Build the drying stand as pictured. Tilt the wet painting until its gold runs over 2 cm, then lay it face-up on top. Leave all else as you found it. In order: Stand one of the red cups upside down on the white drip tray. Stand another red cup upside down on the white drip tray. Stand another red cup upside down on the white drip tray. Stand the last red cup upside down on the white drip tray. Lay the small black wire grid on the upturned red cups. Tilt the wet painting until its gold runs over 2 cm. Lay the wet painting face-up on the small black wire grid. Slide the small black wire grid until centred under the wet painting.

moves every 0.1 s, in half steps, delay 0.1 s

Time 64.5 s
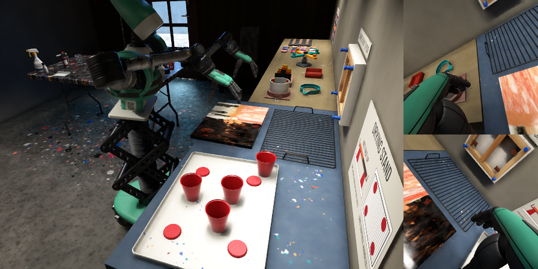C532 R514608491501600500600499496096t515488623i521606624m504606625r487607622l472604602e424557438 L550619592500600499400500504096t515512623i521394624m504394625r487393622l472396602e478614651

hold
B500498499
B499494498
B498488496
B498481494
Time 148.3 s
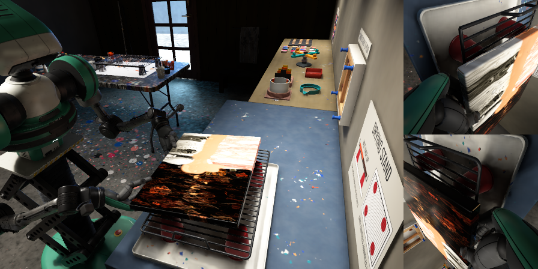C532 R452632397572476565543589485012t518534624i523563625m504558625r488555621l473557609e328654383 L467632443520476405458410514011t516464624i519436625m504440625r487443621l473441609e376654528

R500506500501500498500 L498504499
R500516500502500501500t495532484 L501514498502500501500
R503526500503500502500 L501522498504500505500
R503530500504498505500 L501528498504500505500
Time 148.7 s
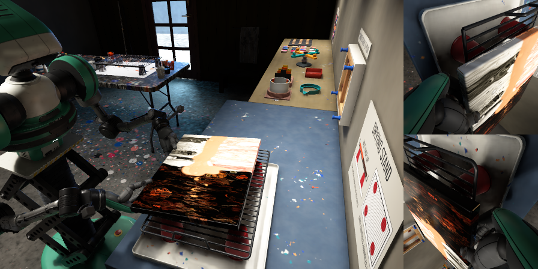C532 R452635397573476564541590486012t517534624i523563625m504558625r488555621l473557609e327654383 L468635443520477405459410513011t516464624i519436625m504440625r487443621l473441609e376654528

R500530500505500506500t498524490i497482493m501494498 L498528499504500505500t497478491i501518493m500507497
R499522502502500504500t498509497i499494498m500498499 L498518499503500502500t498492497i501506498m500502499
R499510502t500499500i501500500m500501500r500501500 L498508499502500501500t500501500i500499500m500499500r500499500l500499500
R499502502500500500500t500499500i501501500r500502500l500502500 L498502499t499501500i499499500m500498500r500498500l500498500
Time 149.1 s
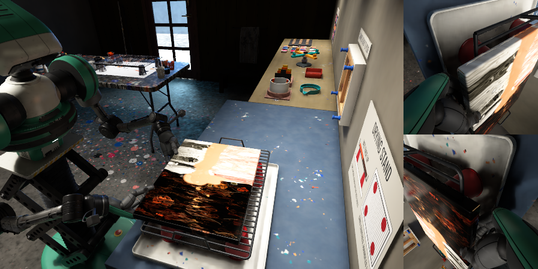C532 R453641396574478564537592489014t518532624i522563625m505558625r488555621l473557609e327654384 L468640443521480404463408511013t517465624i520435625m504440625r487443621l473441609e376654528

Rt499499500i501501500m500502500r500503500l500503500 Lt499501500i499499500m500498500r500497500l500497500
Rt499499500i500502500m500502500r500503500l500504500 Lt499501500i500499500m500498500r500497500l500497500
Rt499495500i500505500m500507500r500507500l500507500 Lt499507499i500496500m500495500r500493500l500493500
Rt498490499i499510499m500511499r500515500l499513500 Lt499513499i501489500m501488500r500490500l500490500
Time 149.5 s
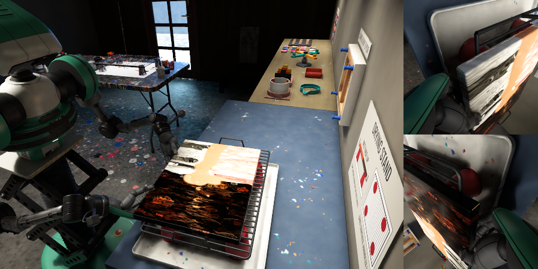C532 R452641397574478564537592489019t518530624i523567626m504561625r488558621l473560609e327654384 L468640442521480404463408511018t516468625i519432625m504437625r487439621l473437609e376654528

Rt498492500i499511499m500511500l500512500 Lt499510500i502489500m501491500r500489500l500490500
Ri498510499m500506500l500509500 Li501495500m500496500l500493500
R497500500i499500500 L499500502i501502500
R492500501i499495501 L493500502i500505500
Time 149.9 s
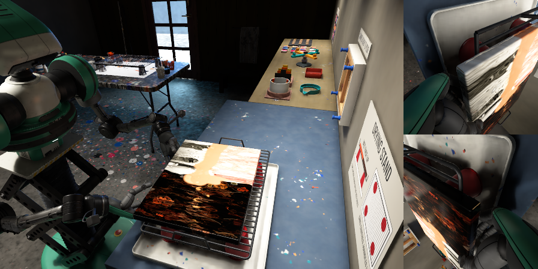C532 R452641397574478564537592489040t516521624i521579625m504572625r488572621l472574609e327654384 L468640442521480404463408511039t515479624i521422625m504427625r487427621l473426609e376654528

R484500505i500494501 L482498507i500505500
R469498511 L466498512
R458496516 L456496514i500502500
R465488513 L464488510
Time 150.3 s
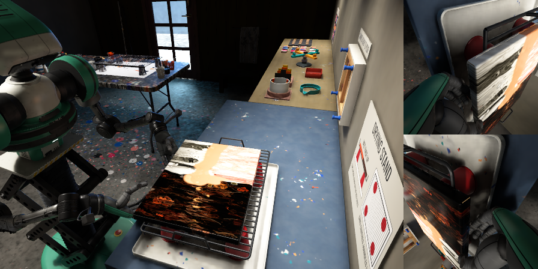C532 R448641398574478564537592489037t516521624i521573626m504572625r488573621l472575609e323654385 L463640444521480404463408511036t515479625i521427625m504428625r487427621l473425609e372654529

R480480507 L480480507
R493476502 L493478502
R500476500 L500480500
R507484498 L507488498
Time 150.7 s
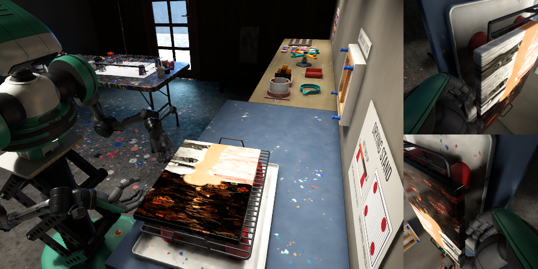C532 R444637399574478564537592489037t516521624i521572626m504572625r488573621l472575609e319654385 L459636445521480404463408511036t515479625i521428625m504428625r487427621l473425609e369654531

R512494497 L514494495
R518498493 L518498493
R520496493 L520498493
R520498493 L522498494
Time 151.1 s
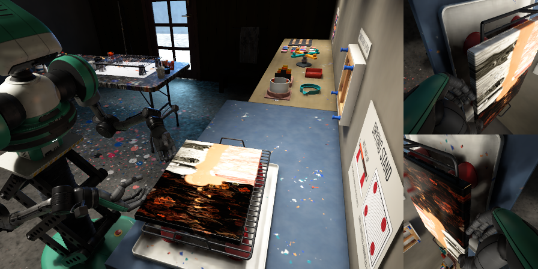C532 R446635398574478564537592489036t516521624i521572626m504572625r488573621l472575609e322654384 L461635444521480404463408511036t515479625i521428625m504428625r487427621l473425609e372654530

R520498493 L522496494
R520498493 L520498493
R520498493 L519498492i501499500
R514500495 L514500495
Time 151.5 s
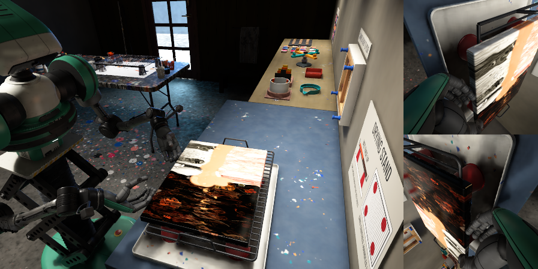C532 R451635397574478564537592489036t516521624i521572625m504572625r488573621l472575609e327654383 L466635443521480404463408511036t515479625i521428625m504428625r487427621l473425609e376654528

R508498496i500501500 L508498499
L503498500
hold
R500500500 Li500499501
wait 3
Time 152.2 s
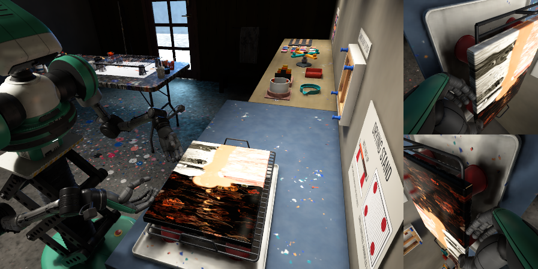C532 R452635396574478564537592489037t516521624i521572625m504572625r488573621l472575609e329653383 L467634443521480404463408511036t515479625i521428626m504428625r487427621l473425609e378654527

Li500498500
hold
Ri500501500
hold
Li500499500
Li499499499
R500500500 L500500500
R496500502 L494500501
R485498506 L484500505i501501501
R474496508 L473498509
R470488510496496499500 L467496507502502501500
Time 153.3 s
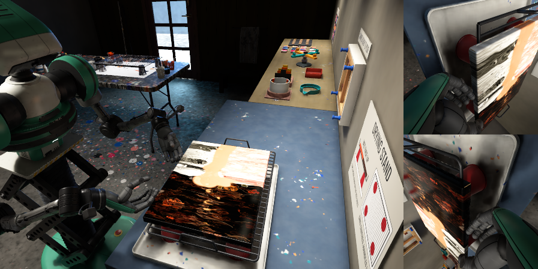C532 R451635397574478564537592489037t516521624i521573625m504572625r488573621l472575609e327654383 L466635443521480404463408511037t515479625i520427625m504428625r487427621l473425609e376654528

R474478508492490501500i500499500 L463496502505504504500
R485464503485484503500 L460494490506508505500
R496450499476478505500t499499500i500501500m500501500r500501500l500501500 L457490477508512506500
R501444498474474505500t499494500i500507500m500506500r500507500l500507500 L452486468510514507500
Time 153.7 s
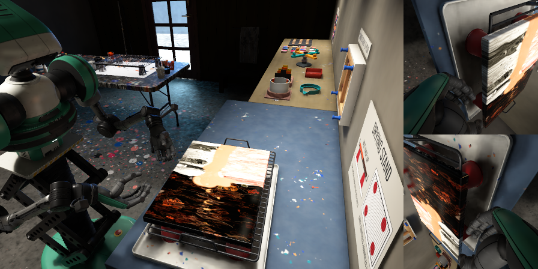C532 R446631399570483570537592486036t516521624i521572625m504572625r488573621l472575609e326652379 L458634443518483403465407509036t515479625i521428626m504428625r487427621l473425609e373654530

R502442497472474507500t500488500i500512500m500512500r500512500l500512500 L445484463510514507500
R502444497472474507500t500484500i500515500m500516500r500515500l501513500 L440484459510516507500
R504446498474472505500t500483500i500517500m500517500r500517500l501512498 L439484458510516507500
R504458498474472505500t500483500i500517500m500517500r500517500l500512496 L439484458511514506500
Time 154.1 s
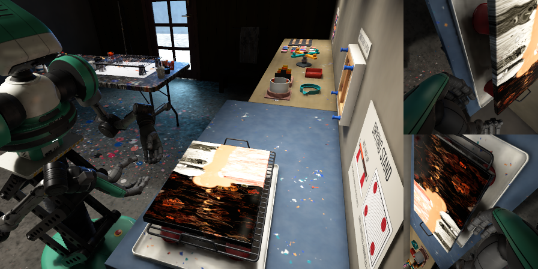C532 R445619399555501583537589474059t515510625i521584626m504584625r488585622l472587609e338644366 L446631435509491401471404506036t515479625i521428626m504428625r487427621l473425609e376654529

R504472498474474505500t500483498i500513499m500516500r500514500l500512495 L440484459510514507500
R504482498474476505500i500507499l500509496 L442484461510514507500
R504490498474476505500i500505499r500506500l500506497 L442484461510514507500
R505494496474476505500 L444484462510514507500
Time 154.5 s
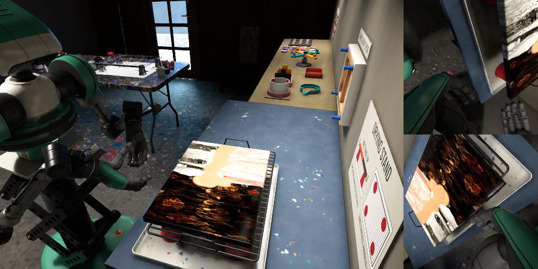C532 R446613399538521590539585464096t515489623i521602625m504605626r488603622l473601604e349635359 L433628426499499400477403502036t515479625i521428626m504428625r487427621l473425609e380654525

R509496492474476505500 L442484461510514507500
R513498483474474505500 L443484459510514507500
R516500472474474505500 L443484459510514507500
R521500463475476506500 L443484459510514507500e539488469
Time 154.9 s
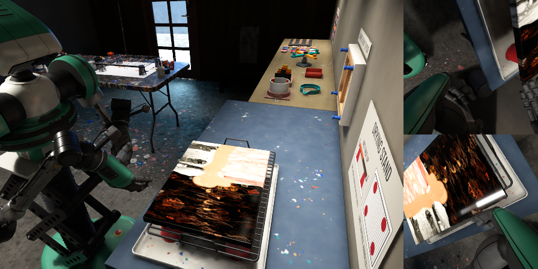C532 R447613397519540590544578456096t515487623i521606624m504606625r487607622l472604602e358626356 L420625418489506401482402496036t515479625i521428626m504428625r487427621l473425609e385653517

R524500455475476506500e533448487 L442486461510514507500e550480478
R526502452475476503500e528440483 L445486463510514507500e553476477
R526502449475476503500e527442488 L450486467510514507500e549476472
R526502449474476505500 L457488470508514506500e543476473
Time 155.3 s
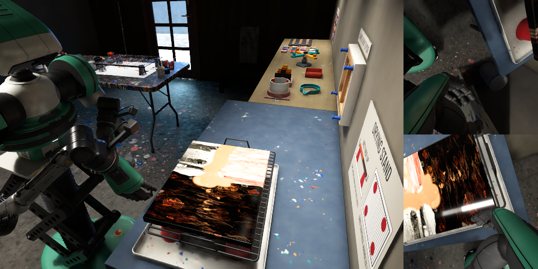C532 R451614387501557582550571451096t515487623i521606624m504606625r487607622l472604603e365615353 L407622409479512403487401491036t515479625i521428626m504428625r487427621l473425609e395650510

R526502452472476504500 L467492477508512506500e540476480
R527502455472476504500 L481494485506508505500e529480489
R525504454474476505500 L492496494503506502500e515490494
R525504454475476503500
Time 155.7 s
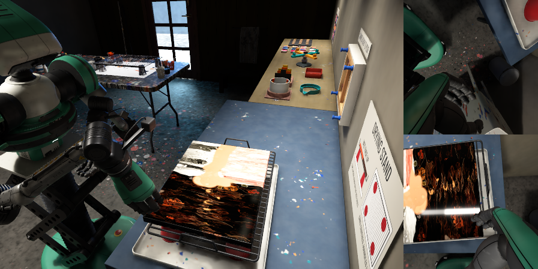C532 R456615376484571568557563447096t515487623i521606624m504606625r487607622l472604603e372604354 L400621404471517406490402486036t515479625i521428626m504428625r487427621l473425609e403645506

R525504454475476503500
R524502455472476504500
R524504458472476504500
R521504466475478503500
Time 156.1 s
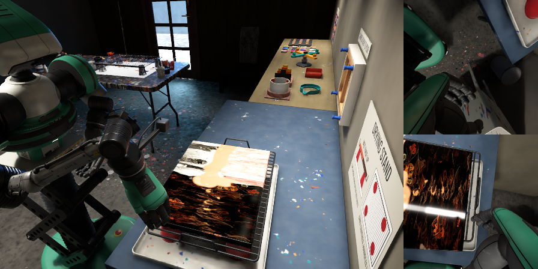C532 R461617365470582549564555447096t515487623i521606624m504606625r487607622l472604603e379594358 L399620404469517406490402486036t515479625i521428626m504428625r487427621l473425609e403645505

R515502474478480503500
R509502484483484502500
R506502492489490501500
hold
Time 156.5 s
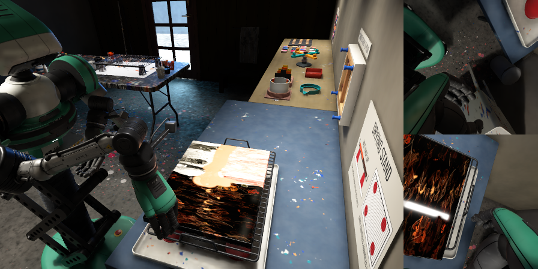C532 R464617358462587531571549449096t515487623i521606624m504606625r487607622l472604603e384588363 L399620404469517406490402486036t515479625i521428626m504428625r487427621l473425609e403645505

hold
hold
hold
B502500502
B506500506
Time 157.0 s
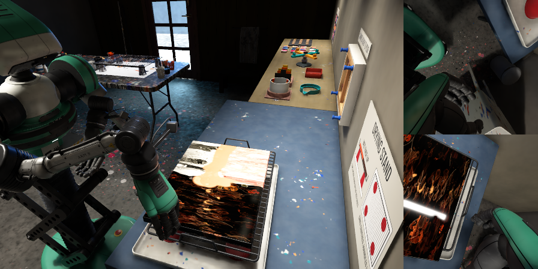C532 R464618358461588528571548449096t515487623i521606624m504606625r487607622l472604603e384588363 L399620404469517406490402486036t515479625i521428626m504428625r487427621l473425609e403645505

B512501511
L503500500 B519502517
B525502523
B529502527
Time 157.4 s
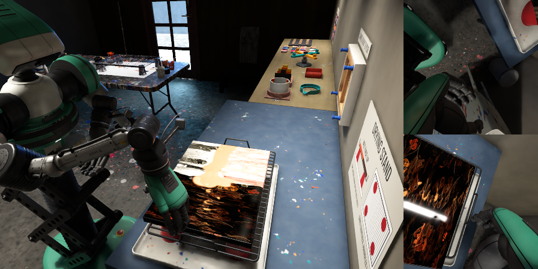C532 R471617361461588527573548451096t515487623i521606624m504606625r487607622l472604603e392588364 L405620405472517405490402485036t515479625i521428626m504428625r487427621l473425609e407645506

B533502530
B535503532
R500498500 B536503534
B537503535
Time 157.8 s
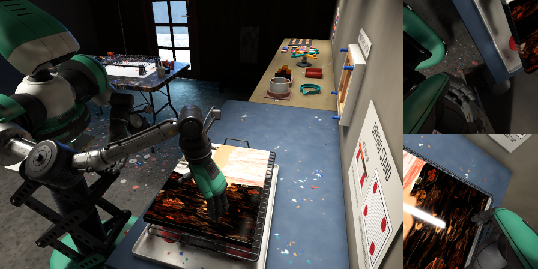C532 R494617370458588524577548458096t515487623i521606624m504606625r487607622l472604603e414588366 L424620408480517403492402485036t515479625i521428626m504428625r487427621l473425609e416645509

B537503534
B535503532
B531503529
B527502526
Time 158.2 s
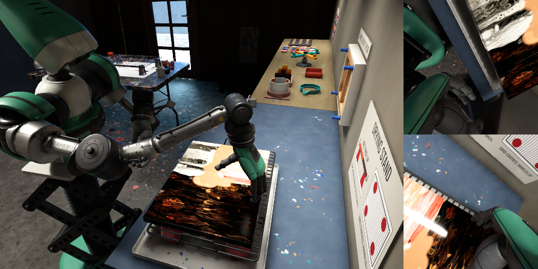C532 R518618383456588519581548466096t515487623i521606624m504606625r487607622l472604603e439587371 L445620414490517402494402484036t515479625i521428626m504428625r487427621l473425609e426645514

B522502521
B517501516
B511501510
B505500505
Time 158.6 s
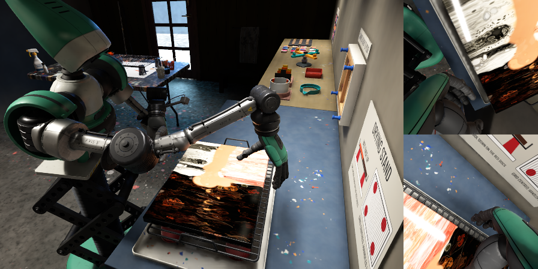C532 R533618393454588516583548471096t515487623i521606624m504606625r487607622l472604603e454587376 L457620419497517401495401484036t515479625i521428626m504428625r487427621l473425609e432645518

hold
hold
hold
hold
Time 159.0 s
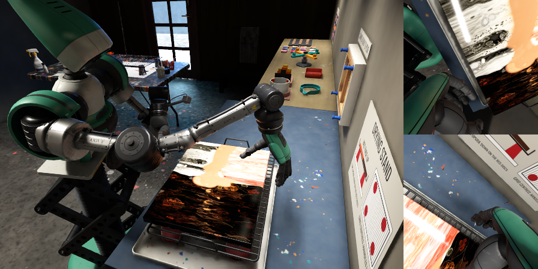C532 R534617394455588516583548472096t515487623i521606624m504606625r487607622l472604603e456587377 L458620420498517401495402483036t515479625i521428626m504428625r487427621l473425609e433645518

hold
hold
hold
hold
